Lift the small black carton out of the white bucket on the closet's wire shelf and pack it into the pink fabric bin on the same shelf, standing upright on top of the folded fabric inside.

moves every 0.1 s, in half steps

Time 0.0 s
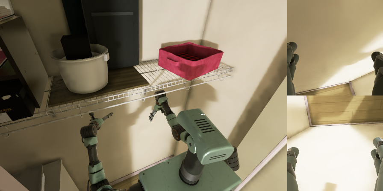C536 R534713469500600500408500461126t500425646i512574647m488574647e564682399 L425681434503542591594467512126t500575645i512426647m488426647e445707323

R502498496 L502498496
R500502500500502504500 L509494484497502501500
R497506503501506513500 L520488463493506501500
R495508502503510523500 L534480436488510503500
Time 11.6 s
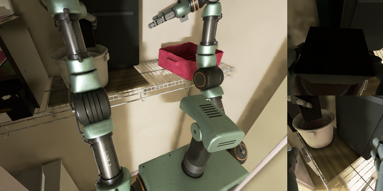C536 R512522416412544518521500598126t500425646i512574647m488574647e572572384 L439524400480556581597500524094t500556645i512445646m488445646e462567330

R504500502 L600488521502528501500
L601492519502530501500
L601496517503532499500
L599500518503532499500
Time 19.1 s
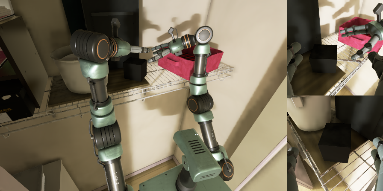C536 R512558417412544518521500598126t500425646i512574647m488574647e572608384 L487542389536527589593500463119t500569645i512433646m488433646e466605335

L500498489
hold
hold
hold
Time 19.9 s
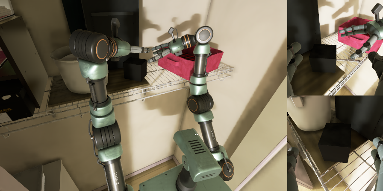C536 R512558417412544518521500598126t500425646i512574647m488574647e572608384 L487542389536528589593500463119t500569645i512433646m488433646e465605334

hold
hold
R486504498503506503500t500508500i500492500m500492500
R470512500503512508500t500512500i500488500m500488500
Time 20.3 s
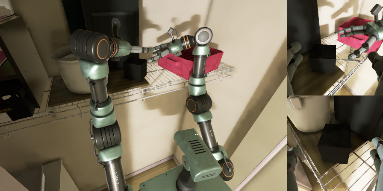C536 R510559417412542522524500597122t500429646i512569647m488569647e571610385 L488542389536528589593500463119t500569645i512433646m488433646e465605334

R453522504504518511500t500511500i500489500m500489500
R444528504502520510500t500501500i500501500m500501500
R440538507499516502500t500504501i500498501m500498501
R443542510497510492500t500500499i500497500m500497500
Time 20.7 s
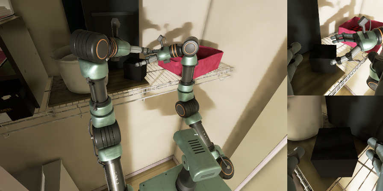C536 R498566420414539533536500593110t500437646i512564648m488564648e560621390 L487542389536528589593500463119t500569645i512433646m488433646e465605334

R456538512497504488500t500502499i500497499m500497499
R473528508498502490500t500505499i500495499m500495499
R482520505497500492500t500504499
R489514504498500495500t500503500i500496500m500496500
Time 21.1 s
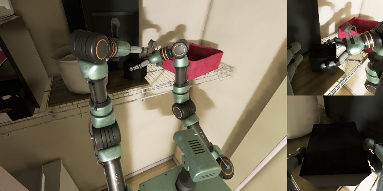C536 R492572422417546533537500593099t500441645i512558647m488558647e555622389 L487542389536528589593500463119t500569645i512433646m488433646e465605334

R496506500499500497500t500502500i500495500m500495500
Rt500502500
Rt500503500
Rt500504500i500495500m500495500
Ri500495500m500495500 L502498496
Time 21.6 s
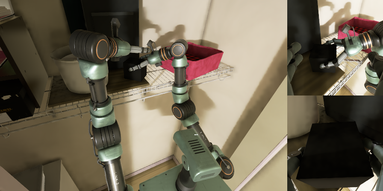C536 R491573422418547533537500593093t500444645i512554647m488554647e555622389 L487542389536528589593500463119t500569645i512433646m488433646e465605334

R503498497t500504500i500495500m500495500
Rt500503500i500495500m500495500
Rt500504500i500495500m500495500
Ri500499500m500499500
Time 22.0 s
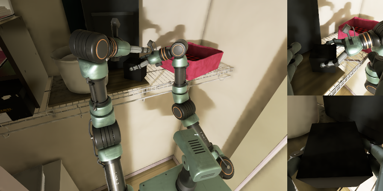C536 R491573422418547533537500593083t500448645i512548647m488548647e555622389 L487542389536528589593500463119t500569645i512433646m488433646e465605334

Rt500501500i500499500m500499500
Rt500506501i500495500m500495500
Rt500511500i500490500m500490500
Rt500514500i500488500m500488500
hold
Rt500514499i500487499m500487499
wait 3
R500490496
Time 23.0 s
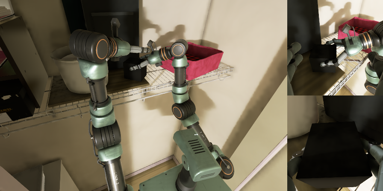C536 R491573422418547533537500593079t500450645i512546647m488546647e555622389 L487542389536528589593500463119t500569645i512433646m488433646e465605334

R502480496
R509460495502502501500
R525444493502506501500
R553430492502516501500
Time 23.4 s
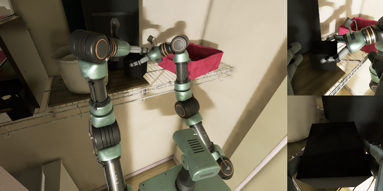C536 R492567423419547534538500592079t500450645i512546647m488546647e558614383 L487542389536528589593500463119t500569645i512433646m488433646e465605334

R579426495502528501500
R594434495502532501500
R599444497502534501500
R601454502500536500500
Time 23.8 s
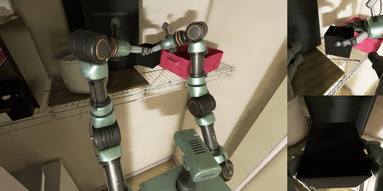C536 R511553423428547552558499582079t500450645i512546647m488546646e569600371 L487542389536527589593500463119t500569645i512433646m488433646e465605334

R601460504500538500500
R602464505502538501500e537476464
R604468506504536500500e533482473
R605472515504536502500e531490478
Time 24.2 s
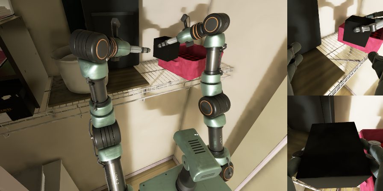C536 R533546426445546570578498563079t500450645i512546647m488546646e577594363 L487542389536528589593500463119t500569645i512433646m488433646e465605334

R602478522506536502500e527492488
R600486536506536502500e523500501
R592492548503534503500e522504509
R581500561503530503500e516510524
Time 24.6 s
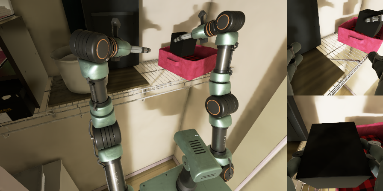C536 R555543435464543583591499541079t500450645i512546647m488546646e583593362 L487542389536528589593500463119t500569645i512433646m488433646e465605334

R570504569506528502500e514510523
R554506562506524502500e510514522
R538506544504518502500e506510516
R518500519e503506508
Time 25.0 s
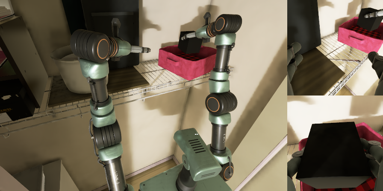C536 R568545449478540589597500524079t500450645i512546646m488546646e585594367 L487542390536528589593500463119t500569645i512433646m488433646e465605334

R505496498502502501500e502502501
Re500504500
Re498504499
Re498502499
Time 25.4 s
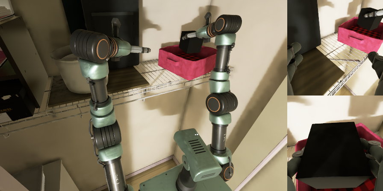C536 R569545450479539589597500523079t500450645i512546647m488546646e586595367 L487542389536528589593500463119t500569645i512433646m488433646e465605334

Re498502499
Re498502499
Re498502499
R501502498
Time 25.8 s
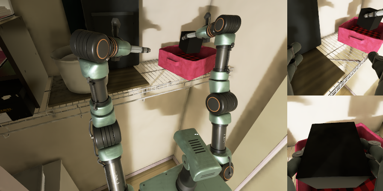C536 R568545450479540589597500523079t500450645i512546647m488546646e586594367 L487542389536528589593500463119t500569645i512433646m488433646e465605334

R505512509498500499500e493518532
R509528525494500498500e494526543
R512540542492500499500e498528545
R514552548492502499500e494540560
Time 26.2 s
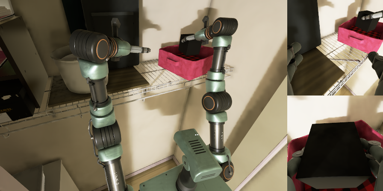C536 R570550456479543588597500523079t500450645i512546647m488546646e585599375 L487542389536528589593500463119t500569645i512433646m488433646e465605334

R514558539494502499500e487558575
R508552523496500498500e486562572
R504536506
R501522492498500499500
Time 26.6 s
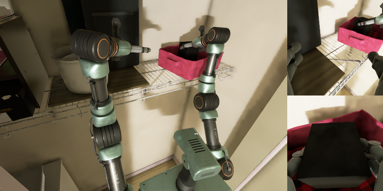C536 R572563464480546586597500523079t500450645i512546647m488546646e582611390 L487542390536528589593500463119t500569645i512433646m488433646e465604334

R499512487
R498502488
R499500493
R498500495500500500500
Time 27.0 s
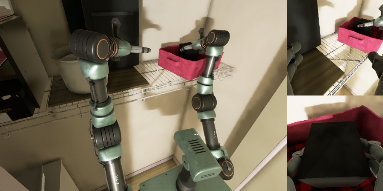C536 R572565463480547586597500523079t500450645i512546646m488546646e581614392 L487542389536528589593500463119t500569645i512433646m488433646e465604334

hold
hold
R500500496t500507500i500494500m500494500
R500502496t500499500i500499500m500499500
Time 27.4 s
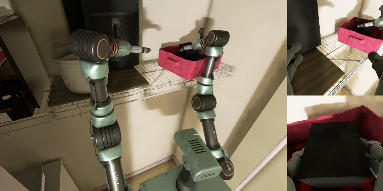C536 R572565463480547586597500523079t500450645i512546646m488546646e581614393 L487542389536528589593500463119t500569645i512433646m488433646e465605334

Rt500499500i500502500m500502500
Rt500498500i500503500m500503500
Rt500497500i500504500m500504500
R501496494t500493500i500508500m500508500
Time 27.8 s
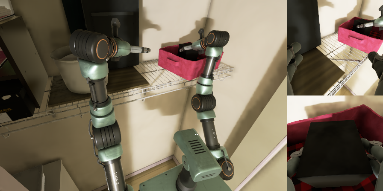C536 R572565463480547586597500523084t500447645i512548647m488548647e581615393 L487542389536528589593500463119t500569645i512433646m488433646e465605334

R503482482502500501500t500491500i500511500m500510500
R508462466504500502500t500495500
R511446448506500501500i500505500m500505500
R513438434506500501500
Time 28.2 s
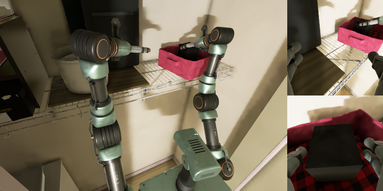C536 R573559458480545587597500523102t500440645i512559647m488558647e582609388 L487542389536528589593500463119t500569645i512433646m488433646e465605334

R515436426508500501500
R515438424507500503500
R516442428506500502500
R517446431506500501500
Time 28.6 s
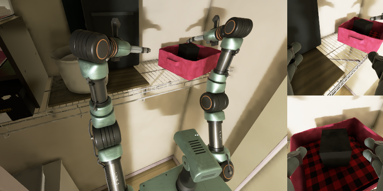C536 R577546442479540589597500523102t500440645i512559647m488559647e585600376 L487542389536527589593500463119t500569645i512433646m488433646e465605334

R513452438506500501500
R511462450
R506480470502500501500
hold
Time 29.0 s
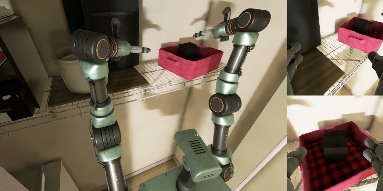C536 R579538432479538590597500523102t500440645i512559647m488559647e588594365 L487542389536528589593500463119t500569645i512433646m488433646e465605334

hold
hold
R500498500
hold
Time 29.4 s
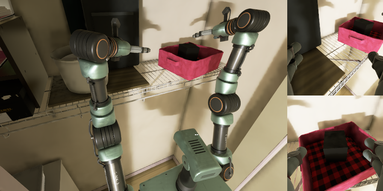C536 R579538433479538590597500523102t500440645i512559647m488559647e588594366 L487542390536528589593500463119t500569645i512433646m488433646e465605334

hold
hold
hold
hold
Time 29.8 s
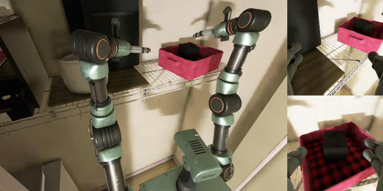C536 R579538432479537590597500523102t500440645i512559647m488559647e588594365 L487542389536527589593500463119t500569645i512433646m488433646e465605334

hold
hold
hold
hold
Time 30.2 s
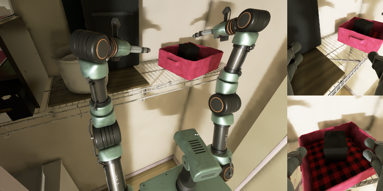C536 R579538433479537590597500523102t500440645i512559647m488559647e588594365 L487542389536528589593500463119t500569645i512433646m488433646e465605334

hold
hold
hold
hold
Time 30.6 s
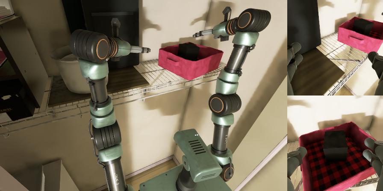C536 R579538432479537590597500523102t500440645i512559647m488559647e588594365 L487542389536528589593500463119t500569645i512433646m488433646e465605334

done
